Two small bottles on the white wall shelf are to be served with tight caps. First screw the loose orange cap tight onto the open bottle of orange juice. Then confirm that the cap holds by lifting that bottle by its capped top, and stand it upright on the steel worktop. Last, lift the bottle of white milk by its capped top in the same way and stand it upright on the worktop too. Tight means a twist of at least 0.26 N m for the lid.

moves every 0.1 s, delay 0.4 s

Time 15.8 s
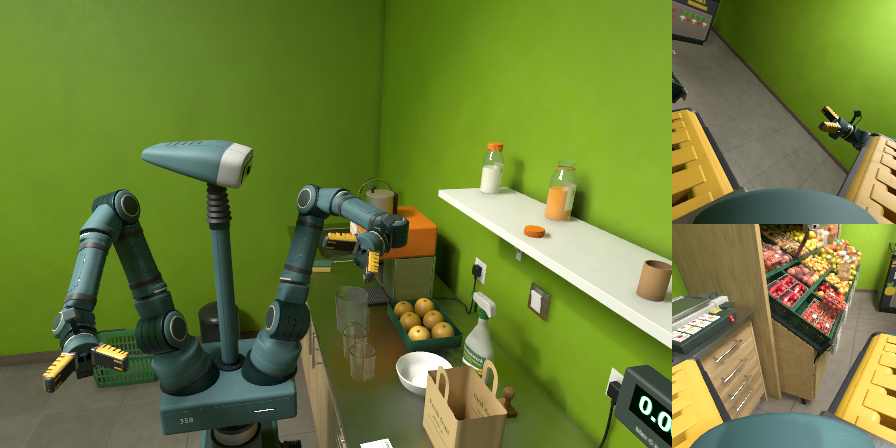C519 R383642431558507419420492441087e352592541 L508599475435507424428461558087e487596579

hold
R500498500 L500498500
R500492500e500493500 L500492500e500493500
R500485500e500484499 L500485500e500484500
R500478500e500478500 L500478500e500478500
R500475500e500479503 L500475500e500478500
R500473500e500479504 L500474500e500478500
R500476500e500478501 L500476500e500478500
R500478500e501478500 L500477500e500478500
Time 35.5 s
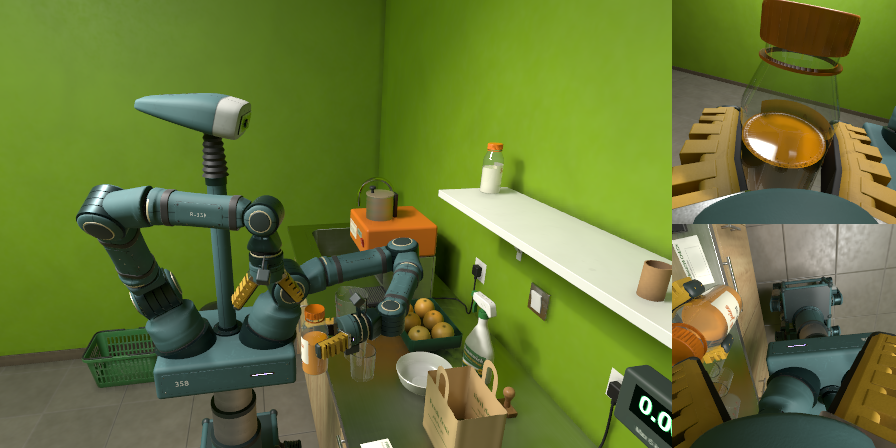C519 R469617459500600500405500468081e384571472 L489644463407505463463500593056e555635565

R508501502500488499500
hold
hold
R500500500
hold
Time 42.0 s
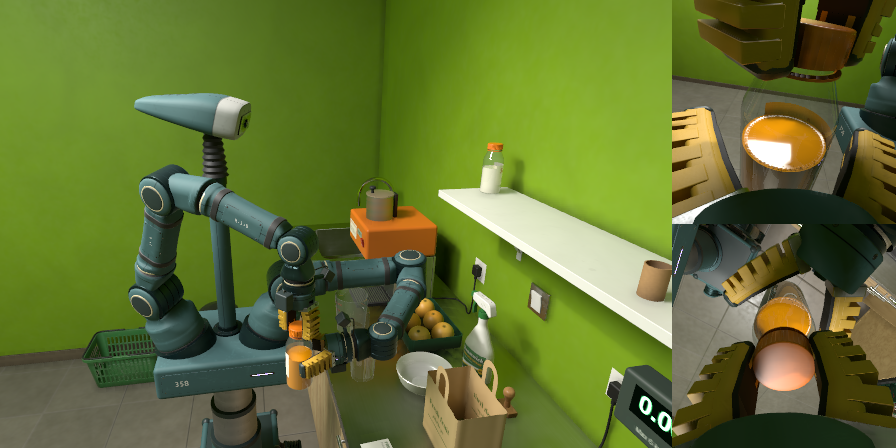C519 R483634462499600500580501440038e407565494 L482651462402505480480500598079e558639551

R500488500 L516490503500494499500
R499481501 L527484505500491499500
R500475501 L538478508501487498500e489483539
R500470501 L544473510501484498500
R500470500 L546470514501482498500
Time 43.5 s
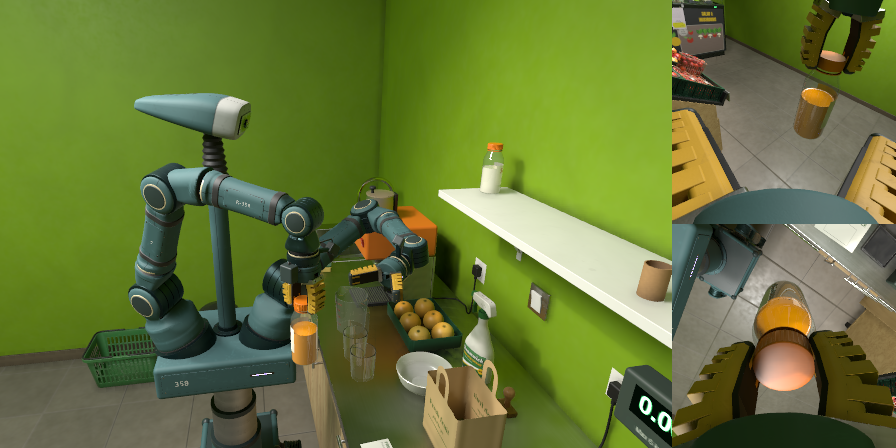C519 R486620464500600500580501440038e408564496 L525619486439517423422500562087e530615601

R526533513 L535465541503478499500e458483510
R526533513500499499500 L535466541503478499500e462481504
R526533513 L536466541503478499500e465478499
R525534513 L535466542503477500483e467477495
R526534513 L535466542503475500500e469476491
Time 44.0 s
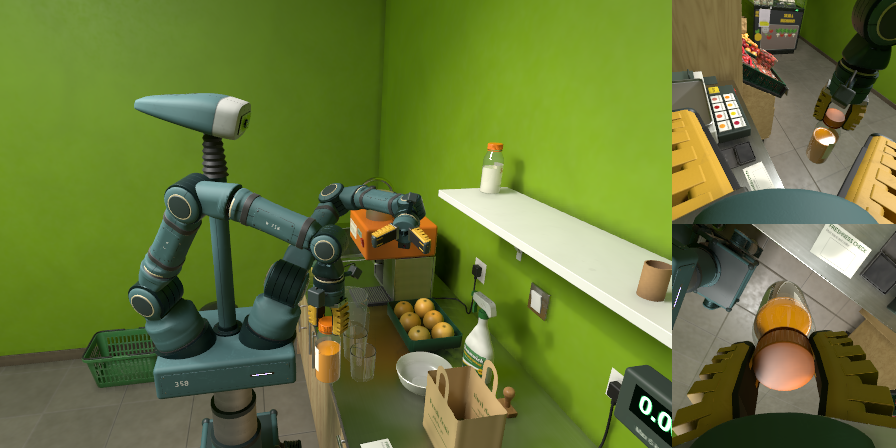C519 R500638471499600501581501441038e420570495 L544601507475522406403500526087e503605615

R526534514 L535467543503474501500e471474487
R525533514 L535467544503473501500e473473483
R523531514 L534468544503472501500e477472480
R522532515 L534468546503471501500e481471475
R520531515 L534468546503471502500e487470471
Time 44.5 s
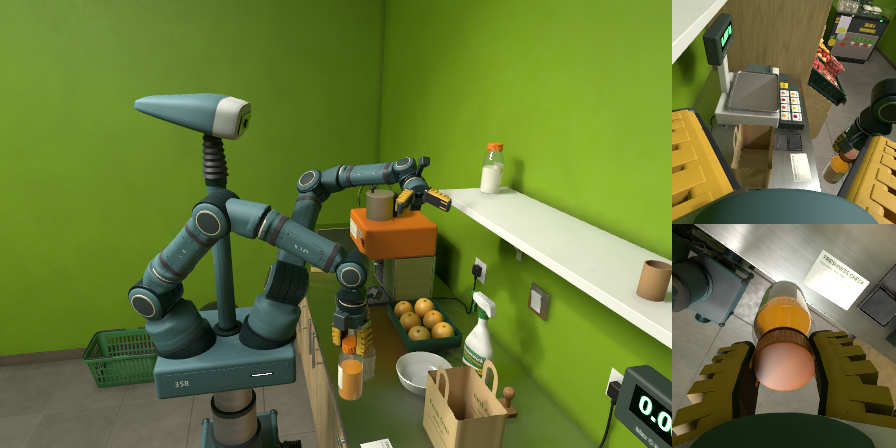C519 R514656477500600501581501442038e435579496 L563582529516528405401501483087e485594614

R517529512 L535469544503471502500e494471468
R513526509 L535468544503471502500
R508524506 L535468545503471502500
R503521503 L535468546502471503500
R501518501 L535469546502471503500
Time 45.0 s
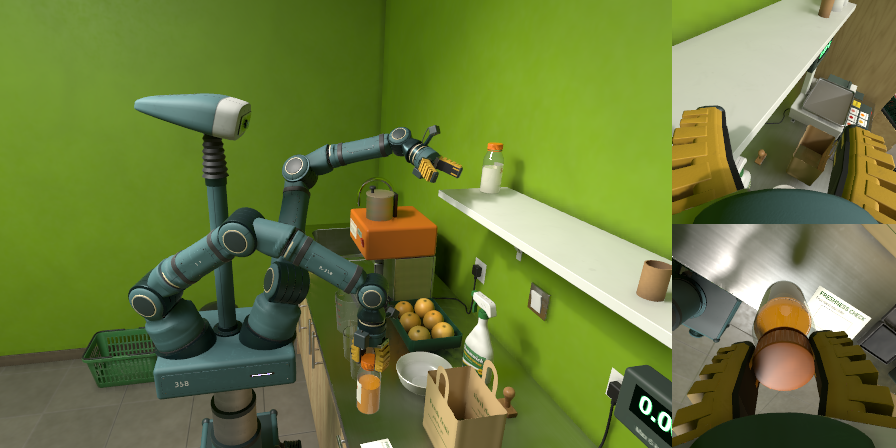C519 R526673485500600500581500442038e448591498 L581566553558534426422500438071e474579603

R500514500 L533471544502472503500
R500509500 L531473540501474502500
R500504500 L524478531501479501500
L515486519501487501500
L508492511500493500500
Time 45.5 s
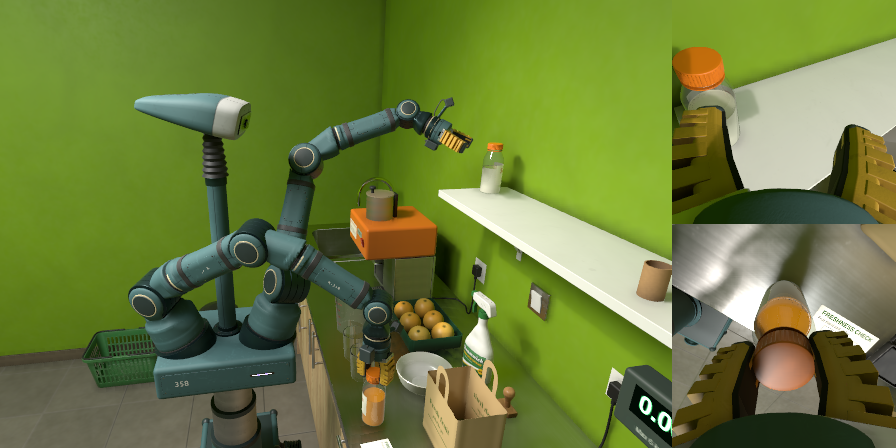C519 R529685487500600500581500442038e453599499 L599549576584541465462500408071e480566583

L504497505500497500500
hold
hold
R500500500 L500500499
hold
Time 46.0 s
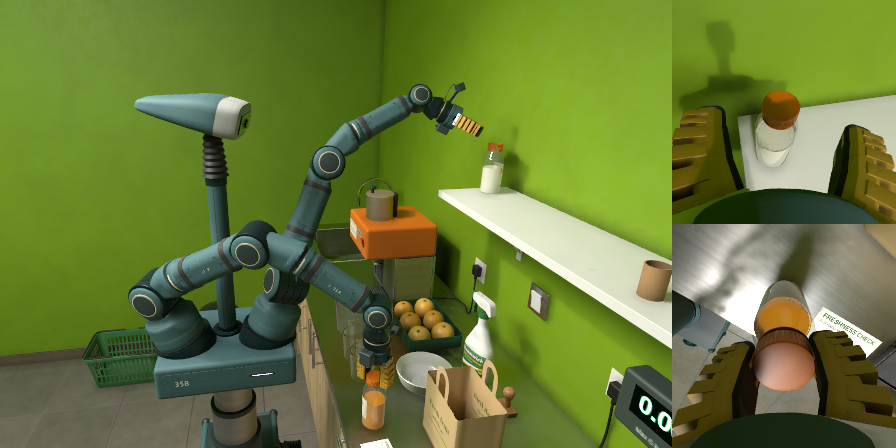C519 R529686487500600500581500442038e454600499 L608541588590543488487500401071e496564570

L500500500
hold
R500500500
R500502500
R500504500
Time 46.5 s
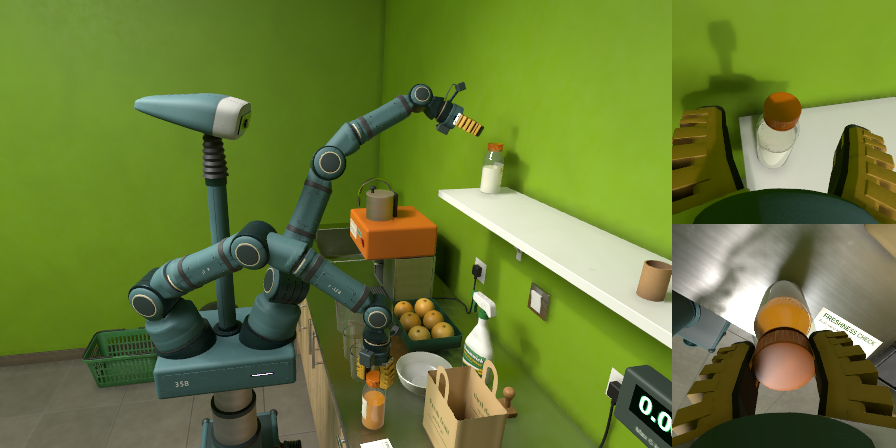C519 R529687487500600500581500442038e454600499 L608540588590543489487501401071e497565570

R500504500
R500504500e500502496
R500499500
hold
hold
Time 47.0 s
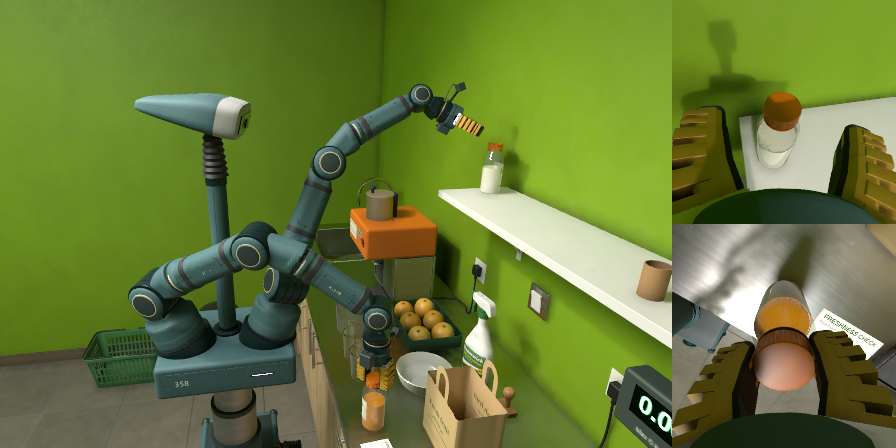C519 R529688487500600500581500442038e454600499 L608541588590543489487501401071e497565570

hold
hold
hold
R500500500500499500512
hold
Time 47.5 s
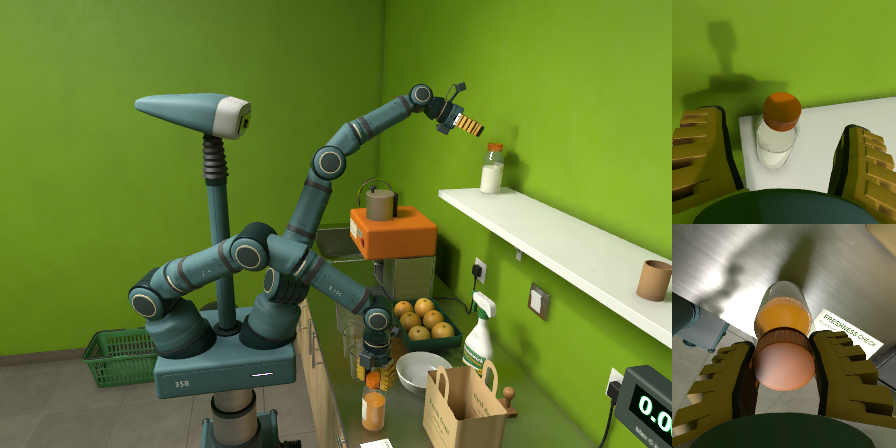C519 R529688487500600500581500442038e454601498 L608541588590543489487501401071e497564570

hold
hold
hold
hold
R499496500500500500511 L504502500500500500488
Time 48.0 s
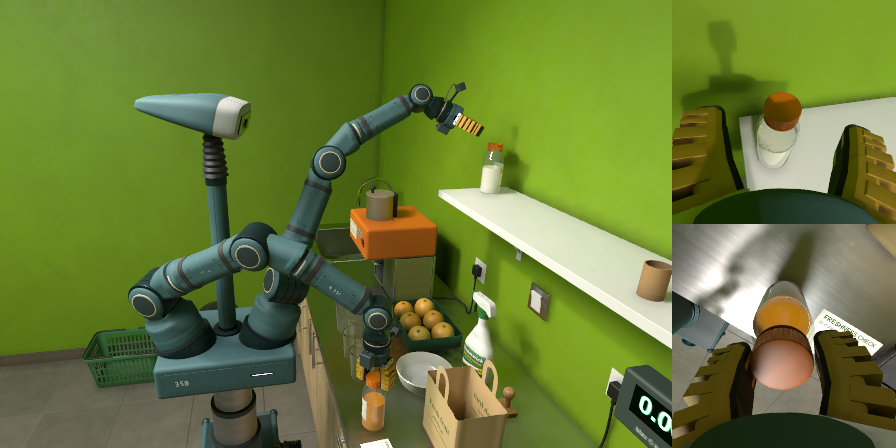C519 R529688487500600500582500442050e454601498 L608541588590543489487501401071e497564570

R499490499499500500500 L509505499
R499481498 L516509498
R497475496499500498500 L522512497499501500500
R491470490497500494500 L525514497
R483469482494500489500 L523514497
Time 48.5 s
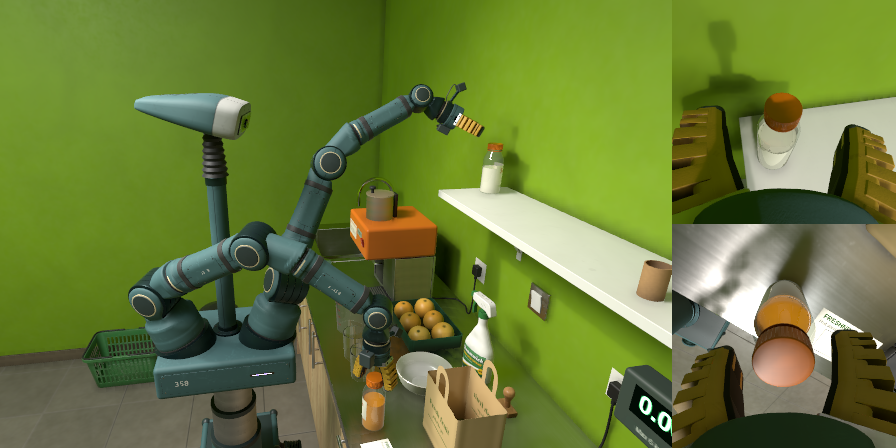C519 R528686487500600500582500442062e454600498 L609541588590543489487501401071e497565570

R474470472491500484500 L518512498
R467473464489501480500 L512509498
R464475461488501478500 L506505499
R464476461488500478500 L503503500
R464476460488500477500
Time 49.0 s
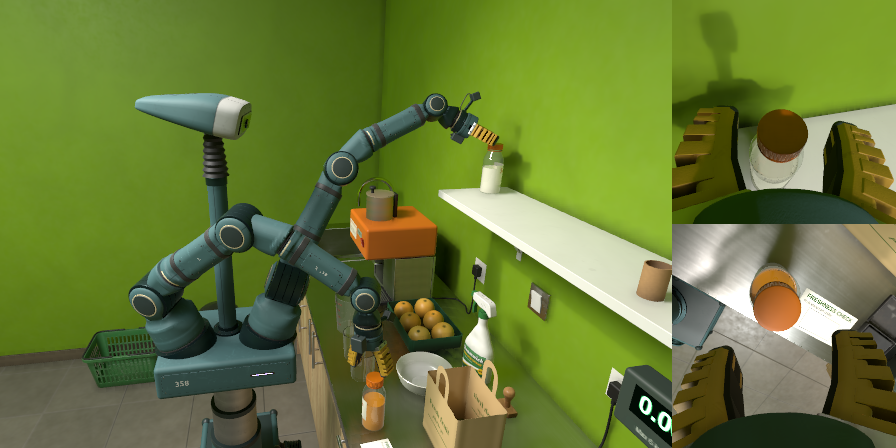C519 R524673482512599493581487443062e446589499 L620548586589543487486500401060e506569571

R464476461488500477500
R467478465489500479500
R472481470490500483500
R481487479493500488500
R489492487495500492500
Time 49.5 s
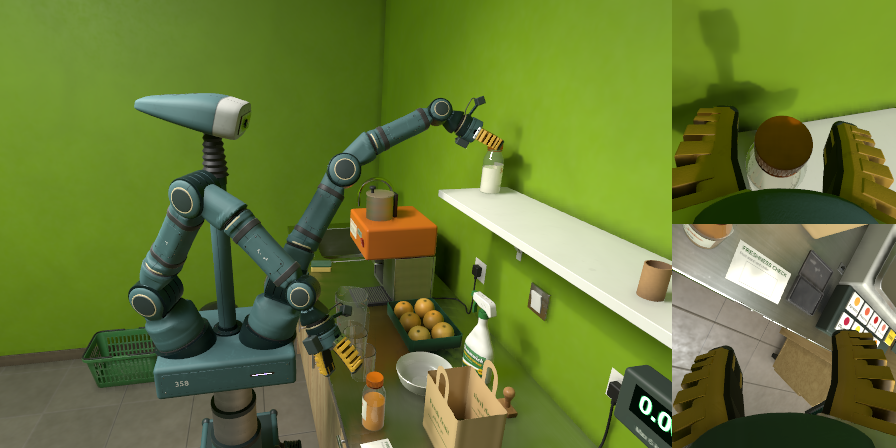C519 R505660461549583473567445450062e421569500 L623550586589543488486500401060e508570572

R495496493
hold
hold
hold
hold
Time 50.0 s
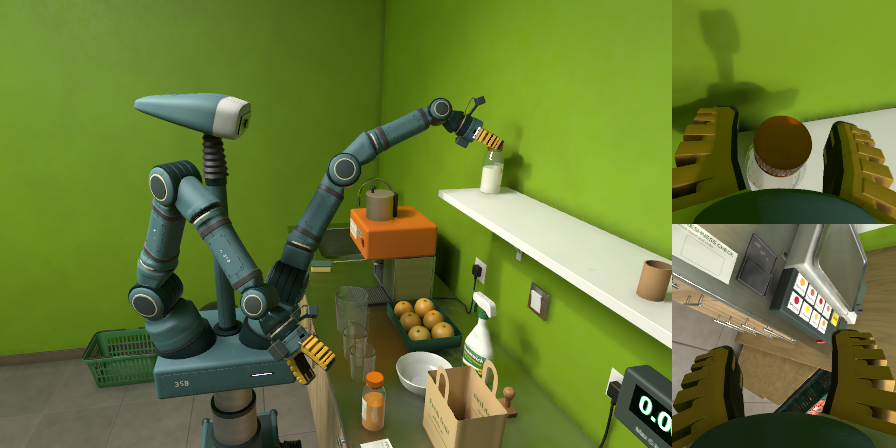C519 R493652449567564463551424459062e410563502 L623550586589543488486500401060e508570572

L500500500500500500460
L500500500500500500460
L500500500500500500460
hold
L500500500500500500460
L500500500500500500490
L501500500500500500490
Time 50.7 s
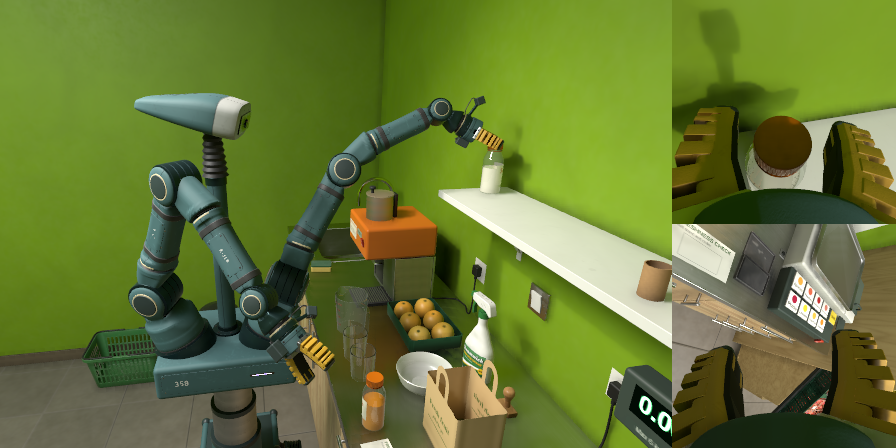C519 R493652449567564463551424459062e409563502 L623550586589543488486500401055e508570572

L500497501500500500490
L499492501500500500490
L494484499501502499500
L486479497501506499500
L473479495500512500500
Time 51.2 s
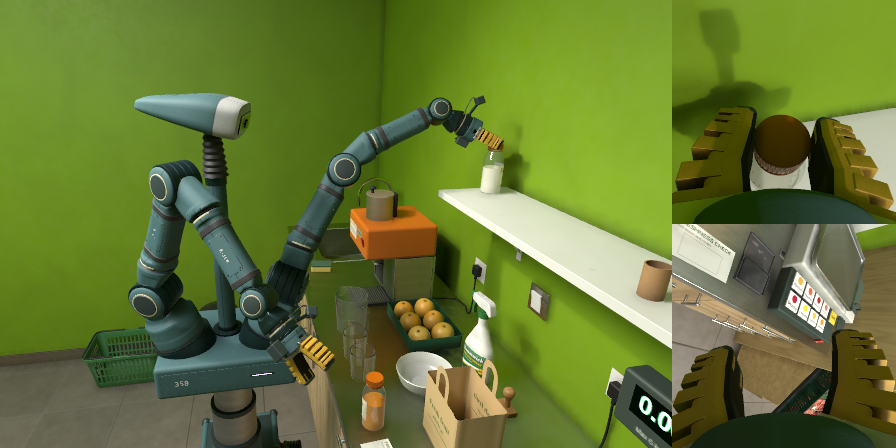C519 R493652449567564463551424459062e409563502 L623550586589543487486500401039e508570572

L463484494500518500500
L456490492500522500500
L454496491500524500500
L450498489500526500500
L445498487499529500500
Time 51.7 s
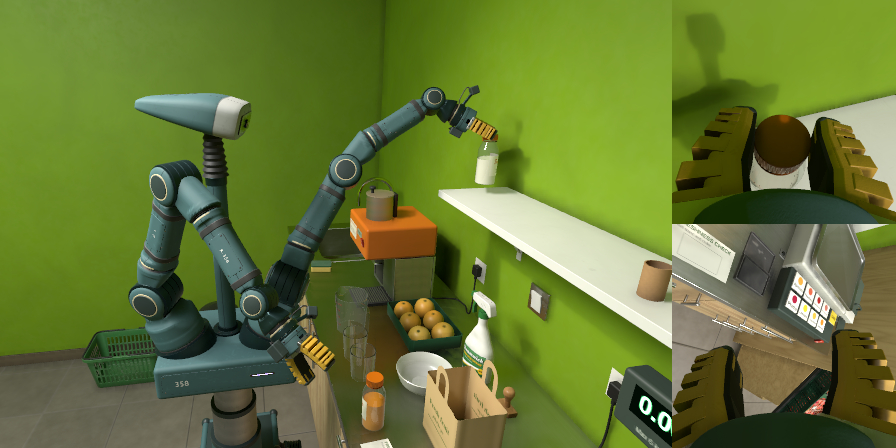C519 R493652449567564463551424459062e409563502 L615542585587543477475500403039e509571573

L443501486499531500500
L445507485500532500500
L452518483500531501500
L463531480500529501500
L472543477500527500500
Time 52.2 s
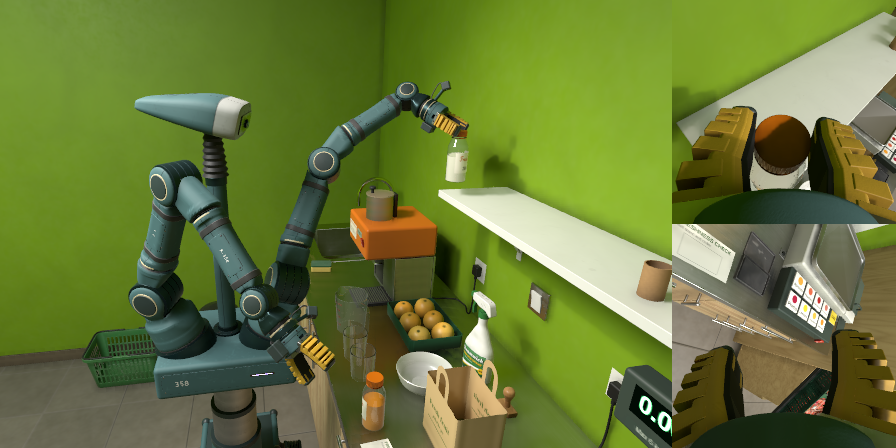C519 R493652449567564463551424459062e409563502 L590540580569542442435501424039e494569582

L479553476500526500500
L482559475500525501500
L484560475500525501500e500522525
L484559474500523500500e504523524
L484558474500521500500
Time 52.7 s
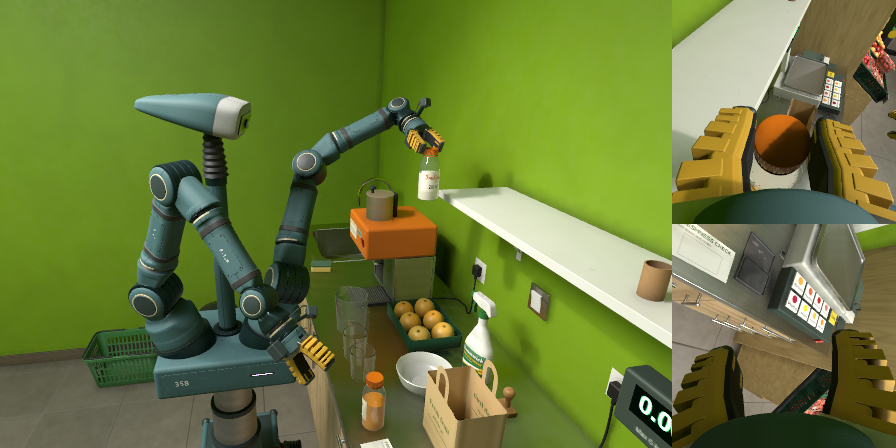C519 R493652449567564463551424459062e409563502 L569554570532543416406501465039e482573594

L484559474501518500500
L484558473501514500500
L485556473501510500500e500514512
L484555472500506500500e499514512
L484556472500504500500e500513510
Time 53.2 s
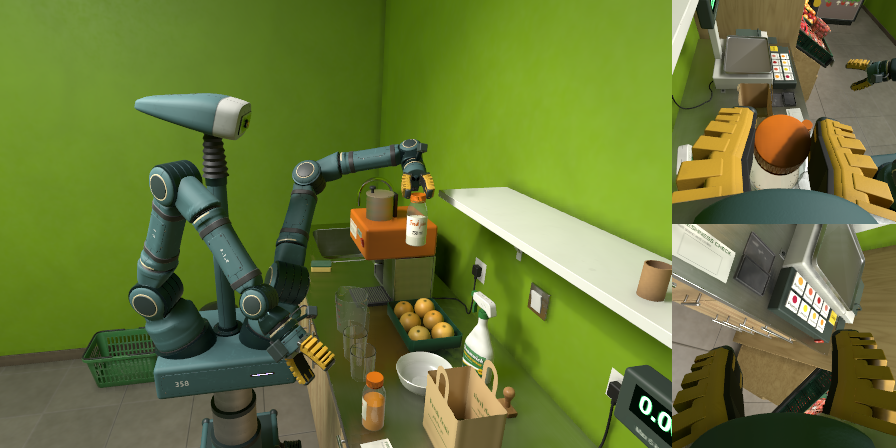C519 R493652449567564463551424459062e409563502 L561585557496542409400501505039e481584607

L484556473500504500500e503512508
L485556472501504500500e508512507
L485556471501503500500e512512506
L485555472501503500500e516513505
L485555473500503500500
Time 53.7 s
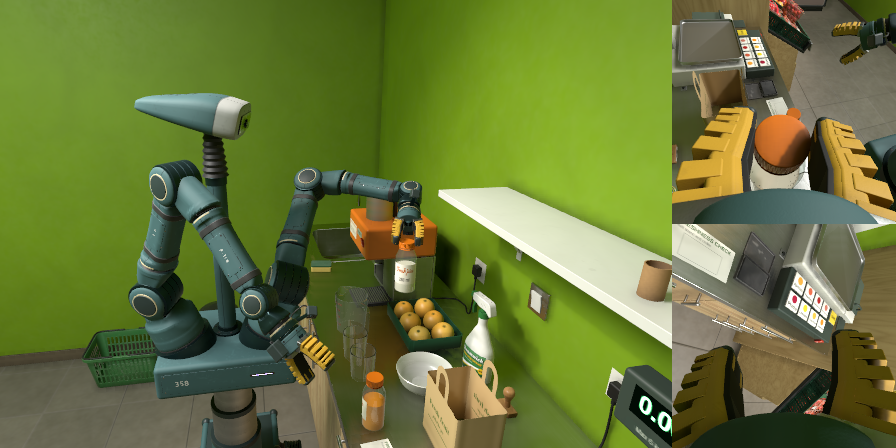C519 R493652449567564463551424459062e409563502 L553615542483542411402501519039e481592613

L484557472500504500500
L485556473501503500500e528518502
L486554475501503500500e530521502
L487552479e530523500
L489547484501501500500e527522498
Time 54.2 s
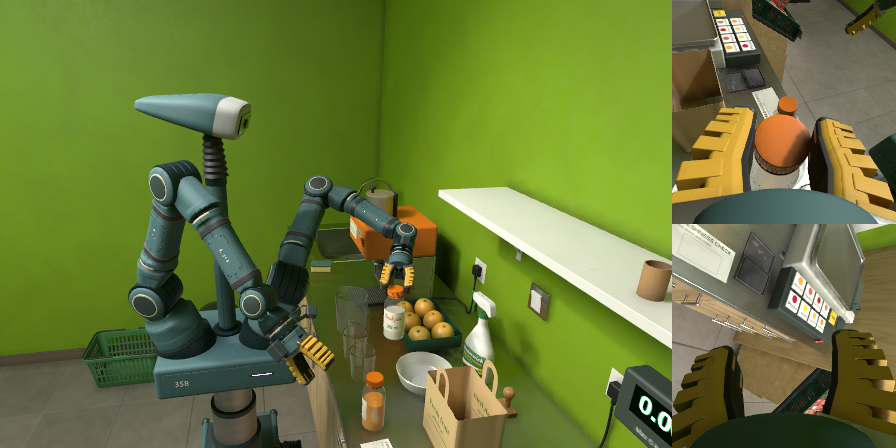C519 R493652449567564463551424459062e409563502 L544645527476542412404501526039e489599617

L492541489e522522499
L495534493
L498525497
L499518499
L500511500
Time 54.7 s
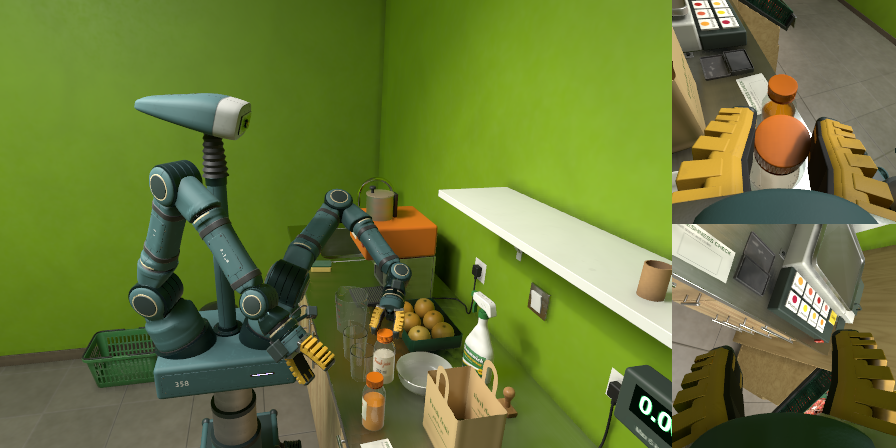C519 R493652449567564463551424459062e409563502 L537672515472542414405500531039e504611617

L500506501
hold
hold
hold
L500500500
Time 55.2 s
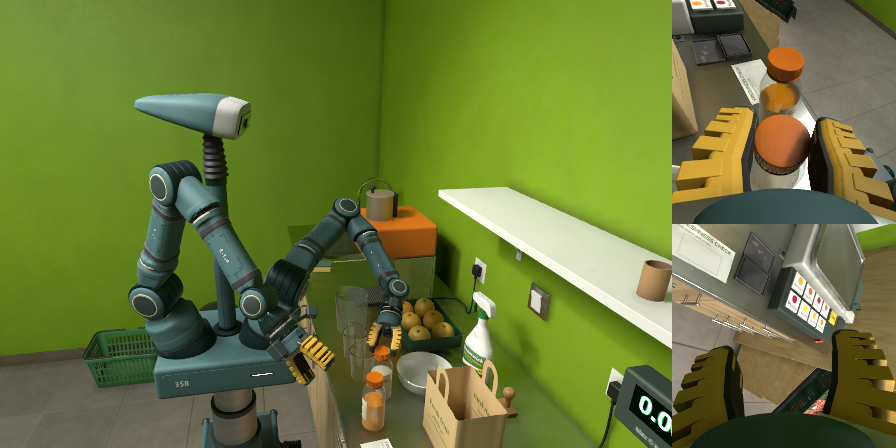C519 R493652449567564463551424459062e409563502 L536683514473543414405500530039e511619617

L500502500
L500504500
L500504500
L500504500
L500500500
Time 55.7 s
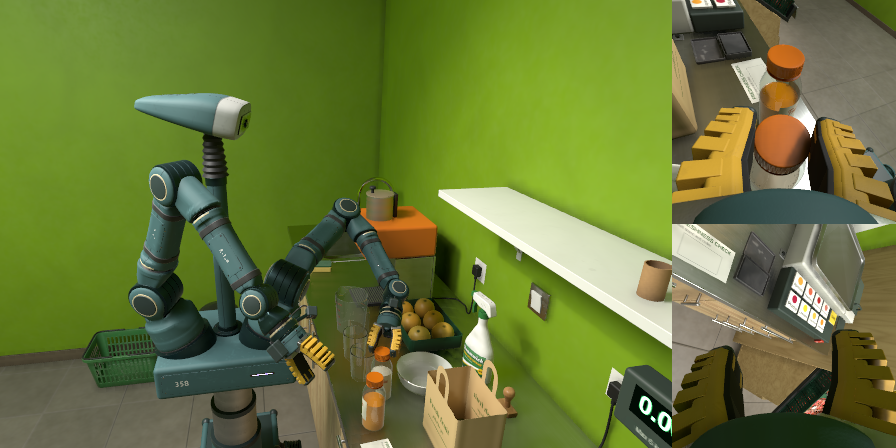C519 R493652449567564463551424459062e409563502 L536684514473543414405500530039e511619617

hold
hold
hold
hold
hold
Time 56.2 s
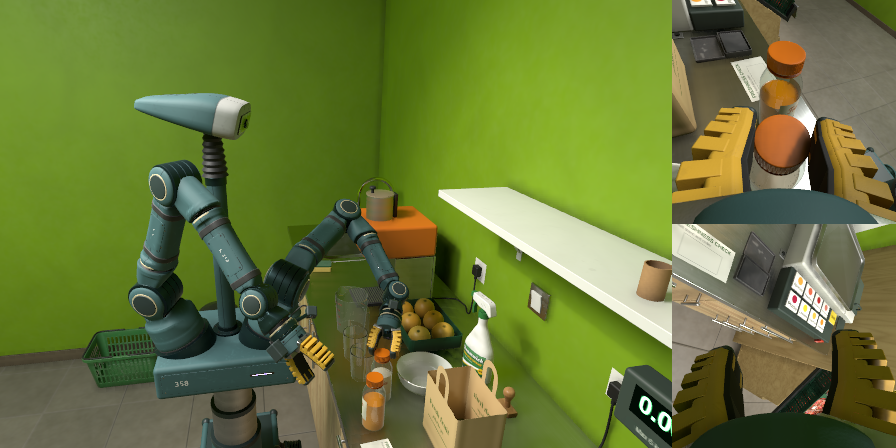C519 R493652449567564463551424459062e409563502 L536685514473543414405500530039e511620617

L500500500500500500524
hold
hold
hold
hold
